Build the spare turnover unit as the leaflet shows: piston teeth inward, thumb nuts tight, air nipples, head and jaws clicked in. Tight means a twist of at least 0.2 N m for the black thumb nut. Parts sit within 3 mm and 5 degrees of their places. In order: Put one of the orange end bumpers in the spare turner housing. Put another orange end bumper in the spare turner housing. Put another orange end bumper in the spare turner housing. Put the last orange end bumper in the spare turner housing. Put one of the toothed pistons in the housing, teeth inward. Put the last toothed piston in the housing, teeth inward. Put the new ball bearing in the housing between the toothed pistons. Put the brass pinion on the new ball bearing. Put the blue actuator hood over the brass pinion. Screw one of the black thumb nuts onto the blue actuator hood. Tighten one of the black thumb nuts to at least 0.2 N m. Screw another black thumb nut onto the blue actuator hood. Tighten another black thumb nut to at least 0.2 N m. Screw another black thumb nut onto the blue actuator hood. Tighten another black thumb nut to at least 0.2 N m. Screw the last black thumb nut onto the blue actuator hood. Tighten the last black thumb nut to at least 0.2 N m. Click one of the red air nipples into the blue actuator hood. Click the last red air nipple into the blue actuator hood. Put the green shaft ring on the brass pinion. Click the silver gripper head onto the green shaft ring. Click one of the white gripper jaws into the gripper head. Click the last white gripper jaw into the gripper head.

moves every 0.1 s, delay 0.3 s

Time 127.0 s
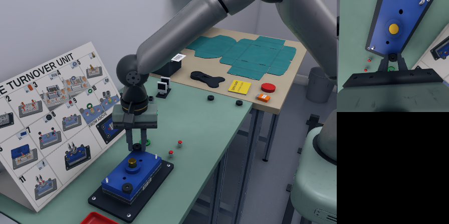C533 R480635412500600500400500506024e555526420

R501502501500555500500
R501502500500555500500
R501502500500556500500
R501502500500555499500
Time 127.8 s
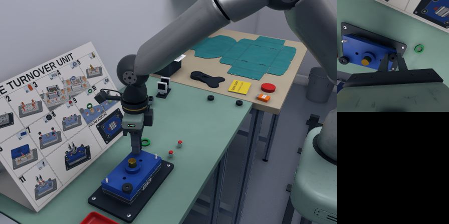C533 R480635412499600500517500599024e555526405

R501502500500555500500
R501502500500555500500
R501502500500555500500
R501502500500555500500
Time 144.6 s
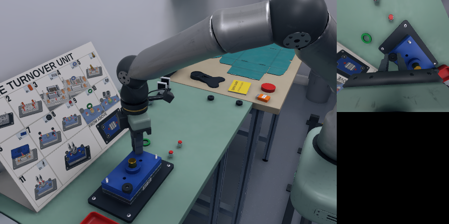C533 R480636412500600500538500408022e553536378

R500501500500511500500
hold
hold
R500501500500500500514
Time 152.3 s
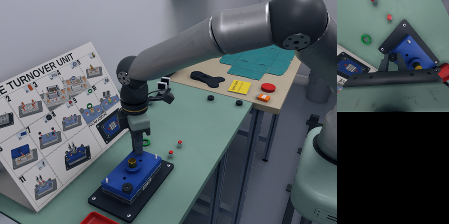C533 R480636412500600500526500403022e553536379

R500501500500515500500
hold
hold
R500501500500502500515
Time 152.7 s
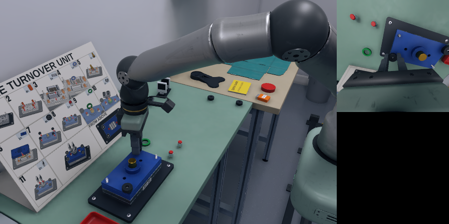C533 R480636412500600500485500401023e553539375

R500501500500502500513
hold
hold
hold
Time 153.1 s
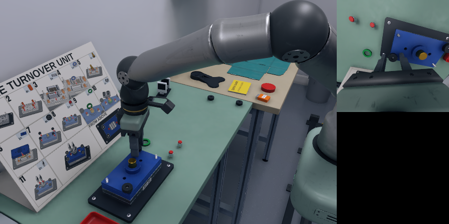C533 R480637412500600500482500402037e553540374

hold
R501491501500499500500
R504482505500496500500
R513480518500485500500
R522484533500473499509
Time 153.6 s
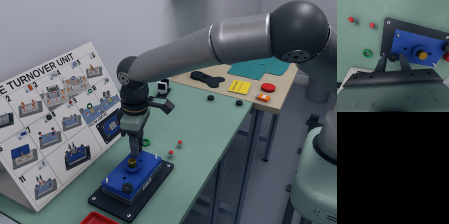C533 R480637412500600500481500402035e553540374

R528492543500466500500
R531501546500462500500e507479529
R532507546500461500500
R531508546500461500500
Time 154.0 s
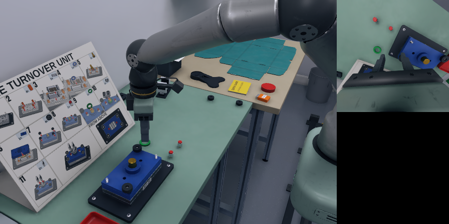C533 R487629422500600500511500401044e556532379

R531507546500461500500
R531507546501461500500
R531508546501462500500
R532508546500462499500
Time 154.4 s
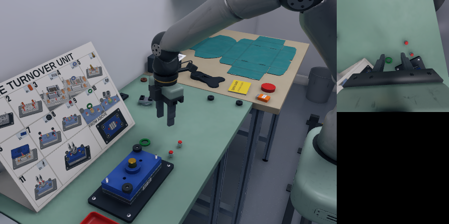C533 R500631443500600500564500423044e559524394

R532508546500461499500
R531508546500461500500
R531507546500461500500
R531508546500462500500
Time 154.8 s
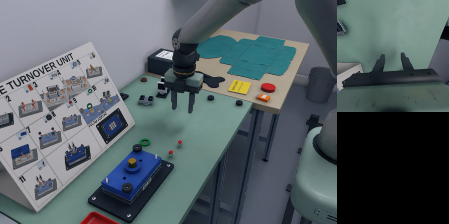C533 R514635463500600500596500471044e562519411

R531508546500462500500
R531508546500462500500e510503536
R530507542500464500500
R526507538500467500500
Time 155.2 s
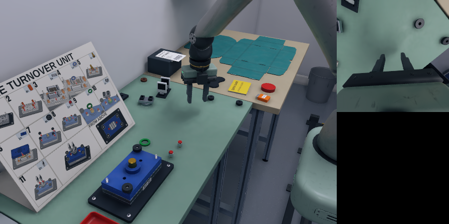C533 R527638484500600500596500529044e566518428

R519506528500476500500
R511504516500486500500
R505501507501494500500
R501500503501498500500
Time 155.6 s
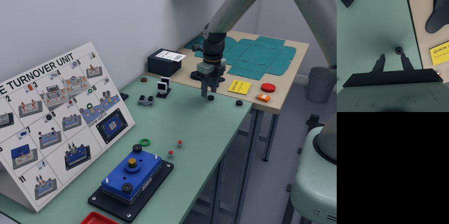C533 R539642502500600500569500573044e571519444

hold
hold
hold
hold
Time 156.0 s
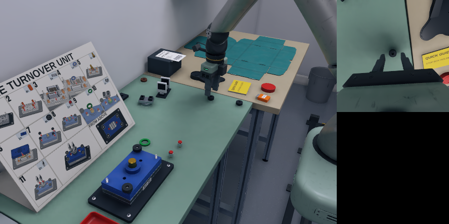C533 R541642505500600500562500579044e572520448

hold
R500508499
R500515499
R500516500
R500513501
R500507500
hold
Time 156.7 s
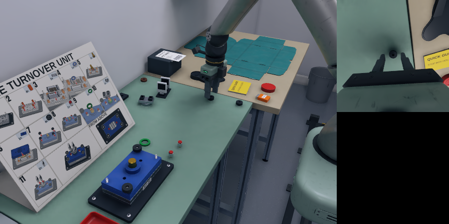C533 R541646504500600500562500579044e571522449

hold
R500500500500500500460
R500501500500500500460
R500500500500500500460
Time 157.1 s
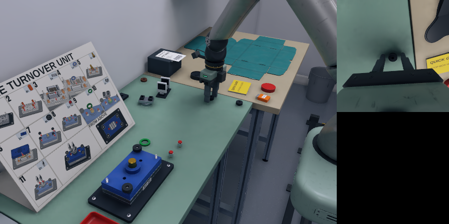C533 R541649505500600500562500579044e570523451

hold
R500500500500500500461
hold
hold
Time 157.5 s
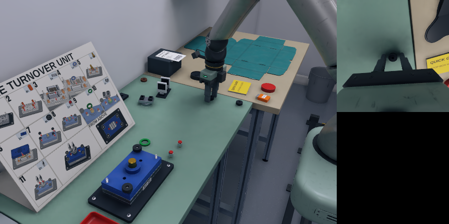C533 R541649505500600500562500579024e570523451

hold
R499492498500498500500
R496483494500494500500
R487479480500482500500
R478479466499468500500
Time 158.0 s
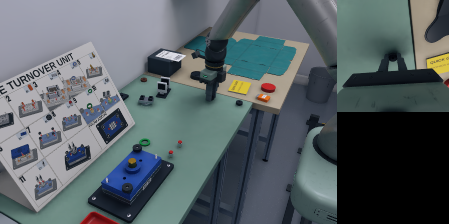C533 R541649504500600500561500579022e570523451

R473483458500460499500
R471489456500457500500
R470493454500455500500
R470493453500455500500
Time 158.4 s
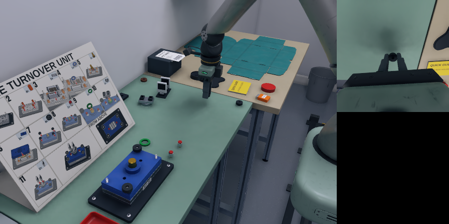C533 R534640494499600500530500595022e573518445

R469492453500455500500
R469493454499455500500
R470493454499456500500e494500488
R470493453500456500500
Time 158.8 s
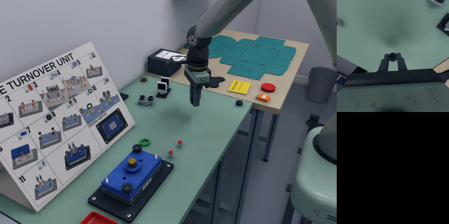C533 R521636473500600500463500593022e575514438

R470493452500455500500
R470493454500455500500
R470493454499456500500
R469493454499455500500
